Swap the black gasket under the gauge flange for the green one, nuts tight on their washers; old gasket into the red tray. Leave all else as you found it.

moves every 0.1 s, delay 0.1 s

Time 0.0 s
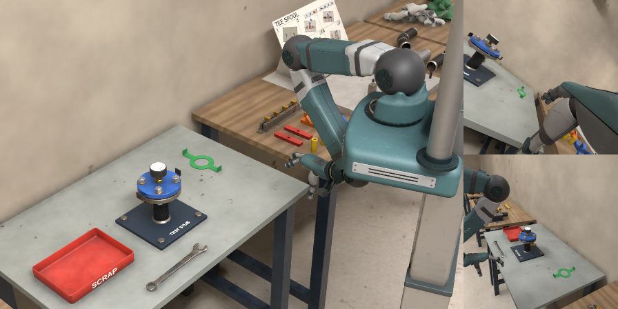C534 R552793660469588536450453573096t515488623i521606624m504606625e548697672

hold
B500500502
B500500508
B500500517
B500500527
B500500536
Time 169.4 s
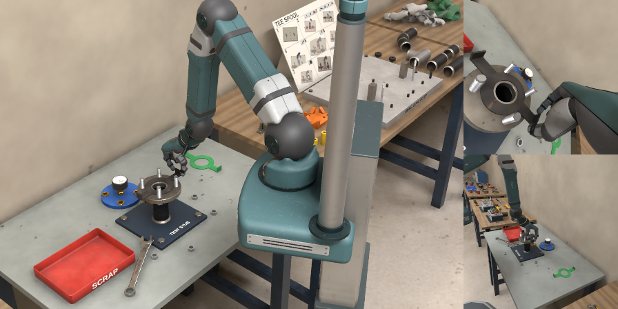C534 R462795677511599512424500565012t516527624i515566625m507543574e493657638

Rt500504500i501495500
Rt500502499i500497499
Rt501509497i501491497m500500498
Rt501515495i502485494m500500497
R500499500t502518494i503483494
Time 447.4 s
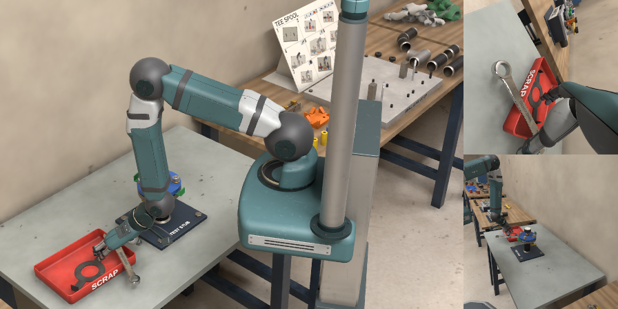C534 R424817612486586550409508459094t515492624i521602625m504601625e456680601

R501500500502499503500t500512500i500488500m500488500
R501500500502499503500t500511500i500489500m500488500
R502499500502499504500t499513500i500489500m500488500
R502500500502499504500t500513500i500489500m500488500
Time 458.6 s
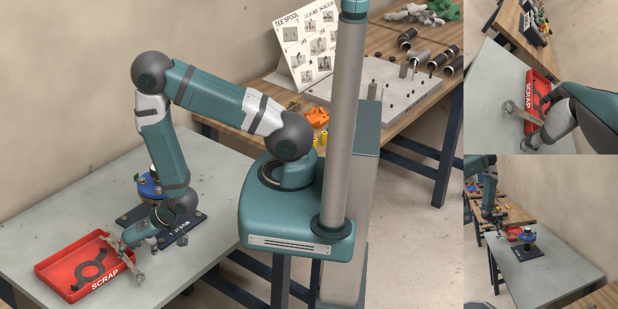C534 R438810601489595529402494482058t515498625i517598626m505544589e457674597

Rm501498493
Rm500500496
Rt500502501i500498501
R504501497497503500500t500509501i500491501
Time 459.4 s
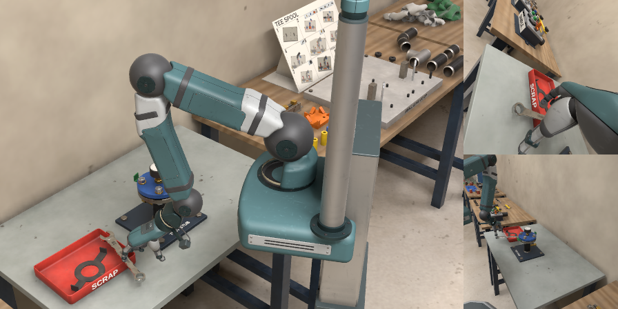C534 R444812596494598517400495494055t516499626i515596625m506544575e456675596

R522508482486514496500t500501500i500490501m500500497
R513505489491508498500t500500499i500498500m501500500
R506502495t500501499m500500501
hold
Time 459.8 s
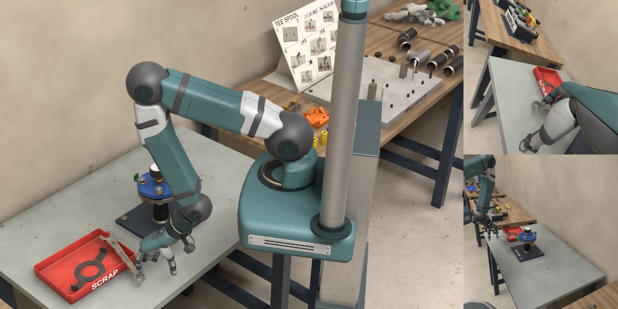C534 R452815589500600500401500511050t516501625i515589626m506544573e455678593

R500500500500500500500i500501500
Rt500501500i500501500
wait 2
R499506500
R498512500
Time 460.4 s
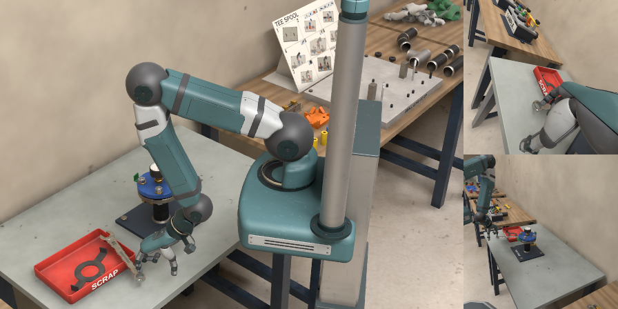C534 R452815589500600500401500512051t516501625i515592625m506544574e454679592

R498514500
R498510500
R497506498500499500500
R493503497
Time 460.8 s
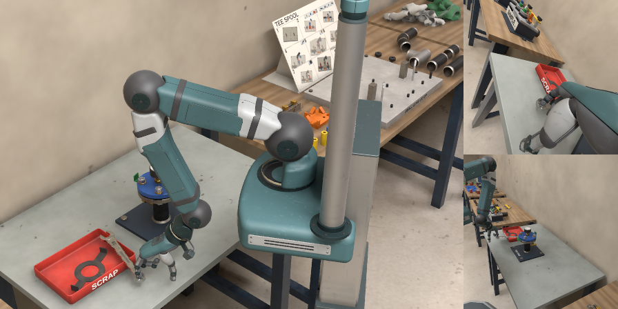C534 R451820589500600500401500511051t516501625i515592625m506544574e453683592

R489501497500498500500
R486500498
R484500500
R482500502
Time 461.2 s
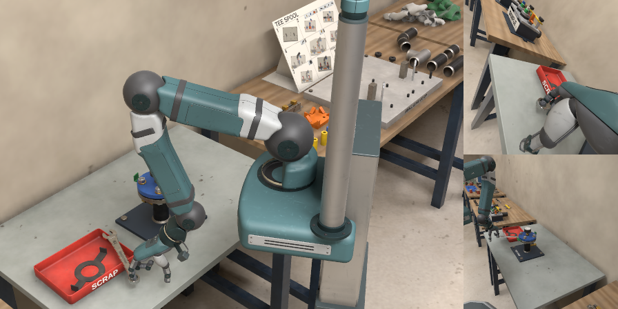C534 R446821588500600500400500509051t516501625i515591625m506544574e453683591

R482500502
R482499502
R483500501i499501500
R483500500
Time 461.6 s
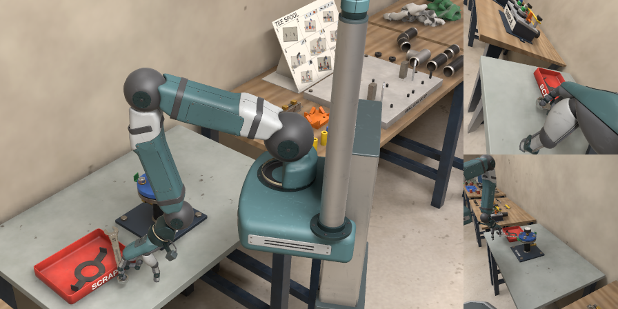C534 R439821588500600500400500509051t516501625i515591626m506544574e453681591

R483500499
R483499499500499500500
R483499499
R485499499
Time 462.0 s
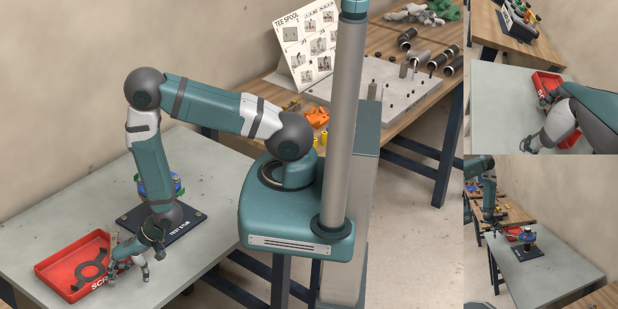C534 R432821588500600500400500509052t516501625i515592626m506544574e454680590

R491496500i501500500
R497491500
R500486500
R501484500
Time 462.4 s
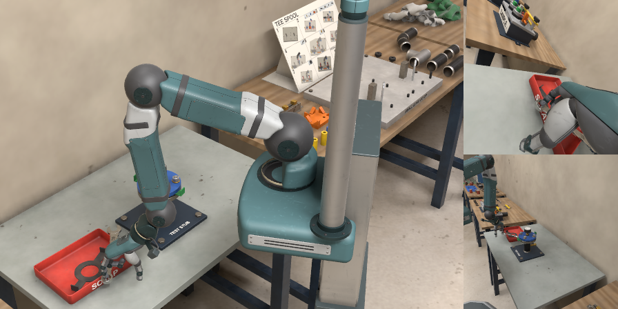C534 R429818588500600500400500508052t516501625i515592626m506544574e454678590

R500488500
hold
hold
hold
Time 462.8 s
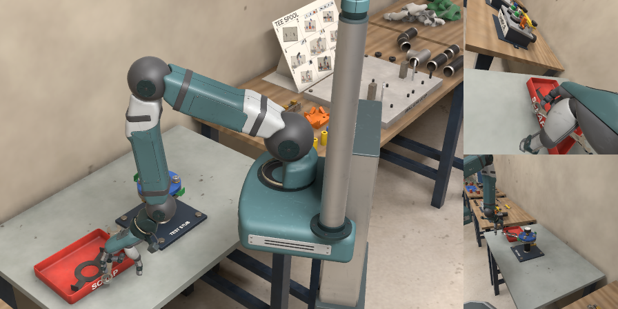C534 R429815588500600500400500508052t516501625i516592626m506544574e456674590

R498498506502499500500t500505497i499493492
R494495514504498500500t500510491i500489485
R490493524506498500500t500512484i501488483
R487493532508497500500t500510485i501490489
R484496537509496500500t501510489i501490495
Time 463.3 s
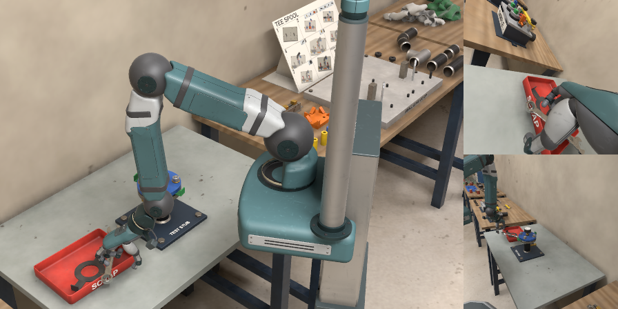C534 R427813593500600505400500506036t516511617i516580612m506544574e457672593

R483502539510495500500t501511496i501490499
R484510538510495500500t501508498i501494499
R486516534509496500500t500503500i500496500
R490516526507497500500
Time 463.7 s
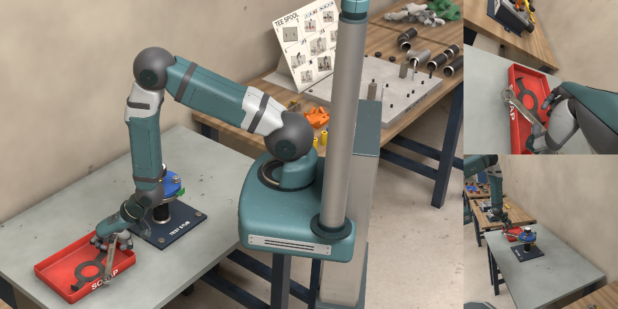C534 R420814609499598518400499500019t517523607i517569608m506544574e458674601

R493513518504498500500i500499500
R497507509502499500500t500503500
Rt500499499i500498499
R500500501t500502499i500496499m500500498
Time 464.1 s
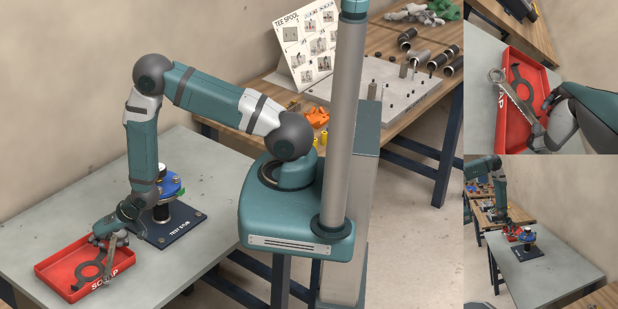C534 R417819617499597524400500497017t517523607i517568608m506544574e457680605

Ri500499499m501500500
Rt501504499i501497499m500500498
Rt501501500i500502500m500500501
Ri500502501
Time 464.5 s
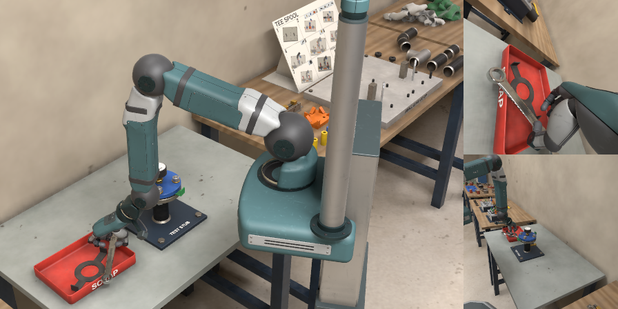C534 R417819617499597525400500497013t517526606i518565607m506544573e457680606

Rt500500501
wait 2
R500507499
R500514499
R500516499
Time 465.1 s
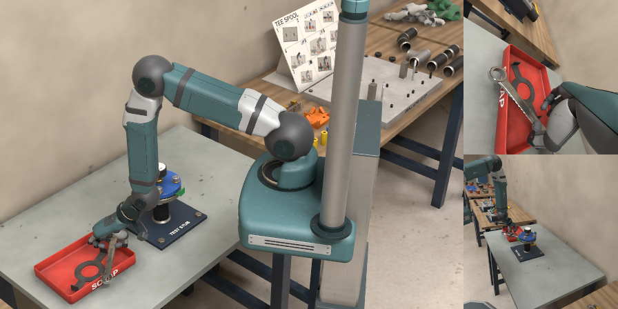C534 R417821617499597525400500497014t517527607i518568608m506544574e456680606

R500513500
R500507500
hold
hold
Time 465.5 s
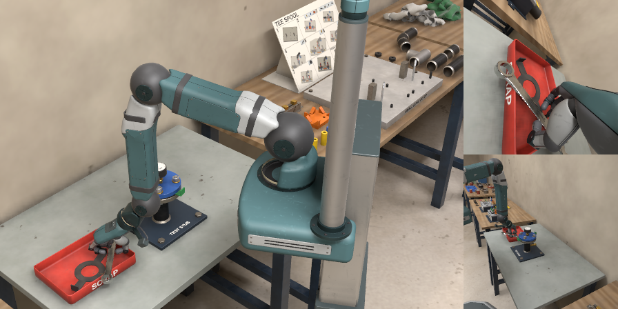C534 R417825617499597524400500497014t517527607i518568608m506544574e455686606

R500500500
Rt500505500i500495500
hold
Ri500495500
Rt500498500i501495500
Ri501495500
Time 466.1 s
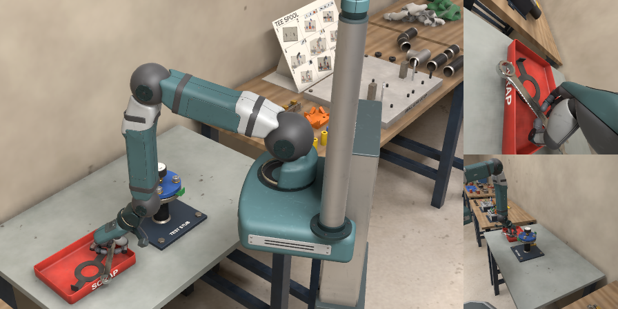C534 R417825617499597524400500497008t517531607i518563608m506544574e455686606

Rt500498499i500499499
Rt500502498i500499498m500500499
Rt500504498i500498498m500500497
hold
Rt501503499i501496499m500500497
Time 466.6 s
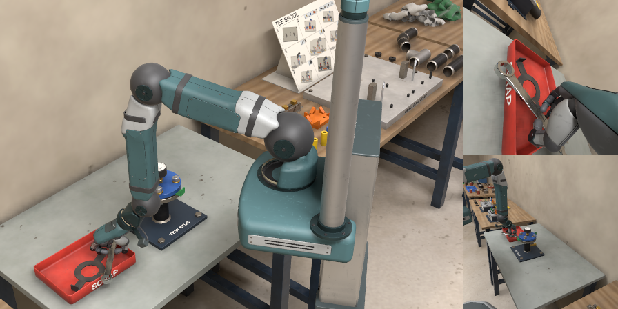C534 R417825617499597524400500497007t517530605i518561607m506544573e455686606

Rt501503500m500500497
Rm500500497
Rm500500497
Rt500502499i500495498m500500497
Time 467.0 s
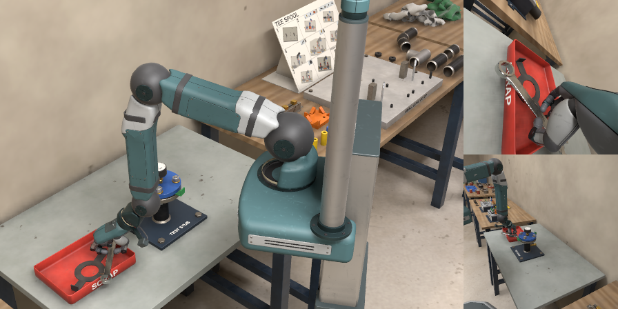C534 R417825617499597524400500497006t518531606i519561607m506544569e455685606

R500498500
R500496500m500500497
R500493500
R500490501m500500497
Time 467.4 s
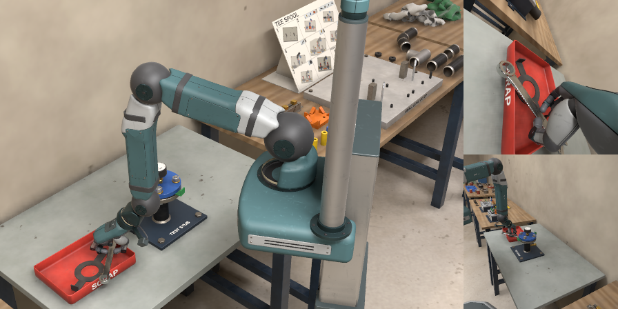C534 R417824616499597524400500497006t518532607i518561608m506544566e455685606

R500489501
R500489500
R500490500t499502498m500501499
R500491500
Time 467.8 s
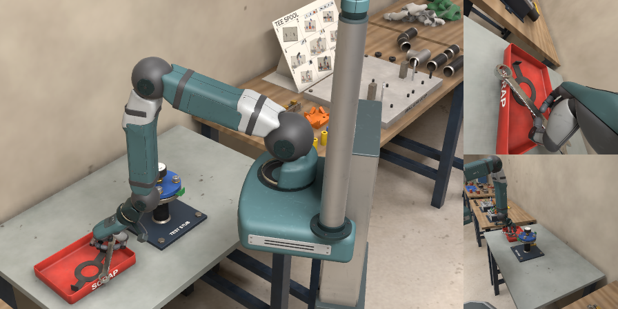C534 R417820617499597525400500497005t518532607i518561608m506544563e456681605

hold
hold
hold
hold
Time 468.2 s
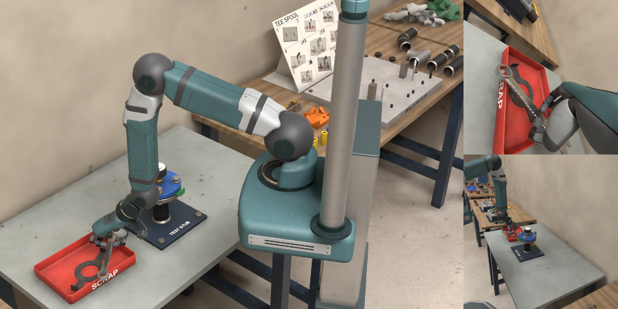C534 R417818617499597524400500497006t518532606i518561608m506545563e457679605

R509498500499502500500
R520496499497504500500
R533495499495508500500
R542494499494511501500
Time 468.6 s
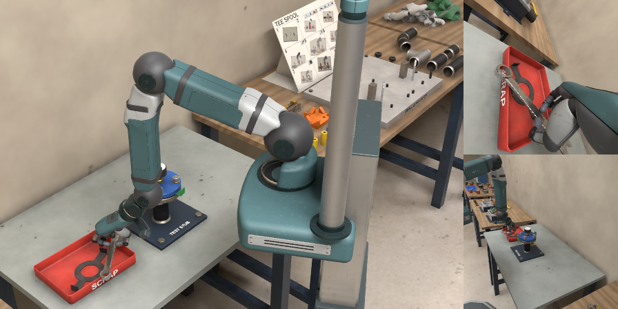C534 R420818616500597523400500499006t518532606i518561608m506545563e457678606

R548495499493513501500
R549498498493514501500
R549502498493515501500
R549507499493515501500
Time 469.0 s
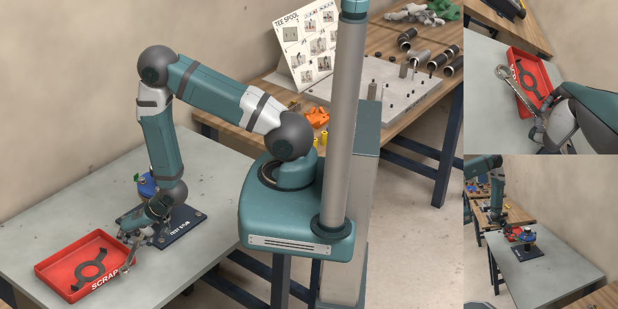C534 R439816615501599513401499516006t518532606i518561608m506545563e459676609

R548513499493515501500
R545519499494514501500
R533523499496511501500
R520525500497507500500
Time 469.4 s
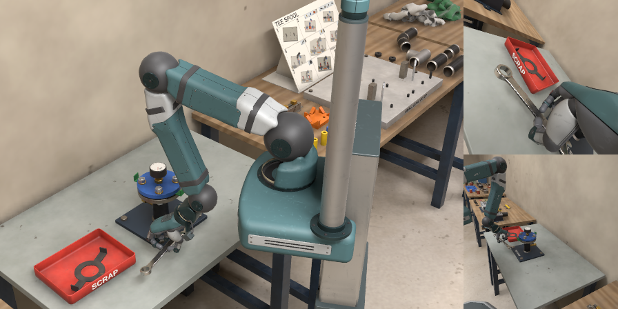C534 R458821614501600503407499537006t518532606i518561608m506545563e459685617

R509522500
R503517501500501500500
R500513501
R500511500
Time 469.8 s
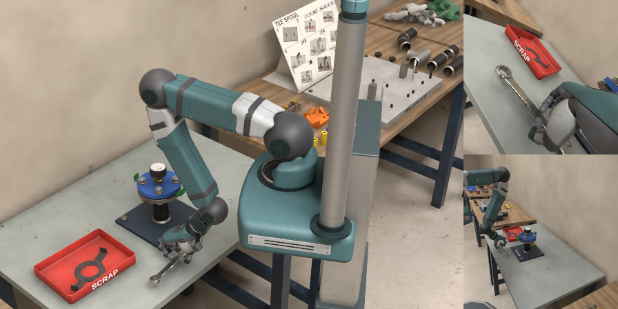C534 R463830613500600501409500543006t518532606i518561608m506545563e458697620

R500506500
hold
hold
R500499500t499501499i500498499
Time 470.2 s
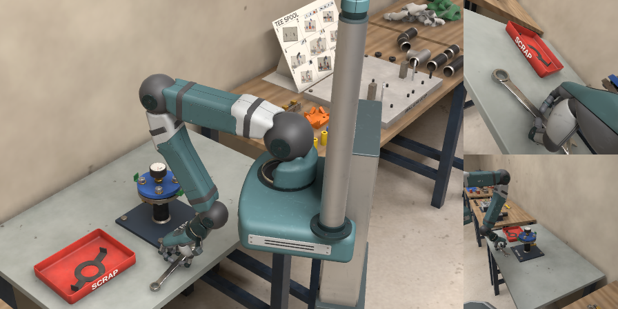C534 R463833613500600501409500543006t518531607i518560607m506545563e458700620

R500497500t499500500i500499500
R500492500t500498500i500502500
R499485499t500495500i500504500
R496477495500498500500t499489500i498512500m500499503
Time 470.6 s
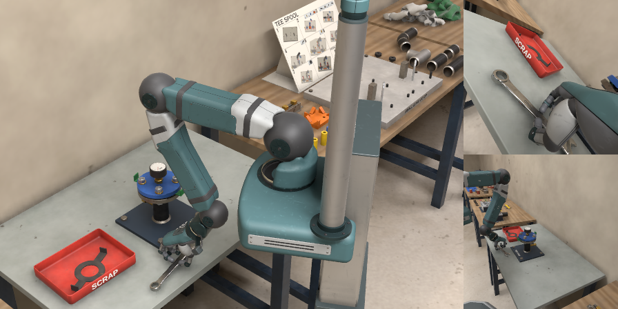C534 R463832613500600501409500542007t518531607i518561607m506545563e458698620

R493473490500496499500t497484506i497521508m500499507
R489469486499494498500t496483510i497519510m500499509
R487468484499493498500t497487509m500499507
R486467483499493499500t498493506i500506504m500500505
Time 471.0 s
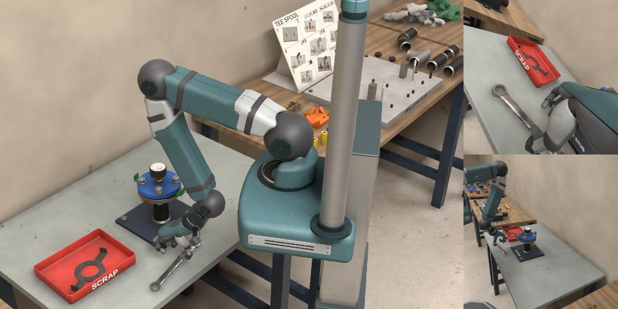C534 R461821610501600500407501538031t516516612i515580614m506544569e458686615

R486468482499493499500t498497502
R486468482499493498500t499499501
R486468482499493498500t502500500m500500501
R486469483499494499500t502500500
